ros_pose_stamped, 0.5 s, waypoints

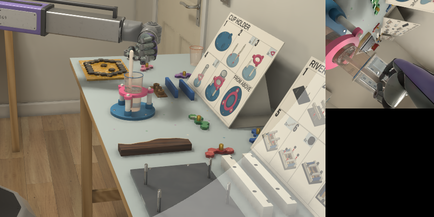R 705 -309 189, -69 -72 -2, 72 -69 0, 0, tips 16 37 103, 19 58 103, 7 33 70, -8 29 64, -17 31 56. Base. Camera 817 -1889 659, 0 93 -37, 100 2 4
pose: {position: {x: 0.7047, y: -0.3086, z: 0.1889}, orientation: {x: 0.656, y: 0.281, z: -0.644, w: 0.277}}
gripper: {position: 0.0000}
thumb: {thumb_x: 0.0164, thumb_y: 0.0365, thumb_z: 0.1034}
index: {index_x: 0.0190, index_y: 0.0581, index_z: 0.1033}
middle: {middle_x: 0.0068, middle_y: 0.0328, middle_z: 0.0700}
ring: {ring_x: -0.0076, ring_y: 0.0293, ring_z: 0.0635}
little: {little_x: -0.0171, little_y: 0.0313, little_z: 0.0564}
base: {forward: 0.0000, left: 0.0000, turn_left: 0.000}

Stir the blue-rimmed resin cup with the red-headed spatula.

pose: {position: {x: 0.7165, y: -0.2724, z: 0.1886}, orientation: {x: 0.656, y: 0.281, z: -0.644, w: 0.277}}
thumb: {thumb_x: 0.0167, thumb_y: 0.0385, thumb_z: 0.1024}
index: {index_x: 0.0202, index_y: 0.0518, index_z: 0.1002}
middle: {middle_x: 0.0068, middle_y: 0.0329, middle_z: 0.0700}
ring: {ring_x: -0.0079, ring_y: 0.0294, ring_z: 0.0625}
little: {little_x: -0.0166, little_y: 0.0310, little_z: 0.0573}
